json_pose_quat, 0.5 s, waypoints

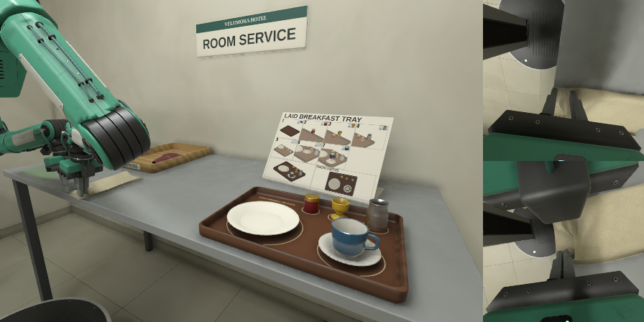R 225 -136 21, 0 25 -97, 100 0 0, 1. L 237 -51 15, 0 -17 -98, 100 0 0, 25. Base. Camera -182 -993 335, 83 49 -25, 51 -86 0
{"right": {"position": [0.225, -0.136, 0.021], "rotation": [0.092, -0.700, -0.703, -0.090], "gripper": 0.001}, "left": {"position": [0.237, -0.051, 0.015], "rotation": [0.061, 0.704, 0.705, -0.063], "gripper": 0.025}, "base": [0.000, 0.000, 0.000]}

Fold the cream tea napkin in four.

{"right": {"position": [0.225, -0.135, 0.021], "gripper": 0.000}, "left": {"position": [0.239, -0.052, 0.015], "rotation": [0.062, 0.704, 0.705, -0.063], "gripper": 0.016}}
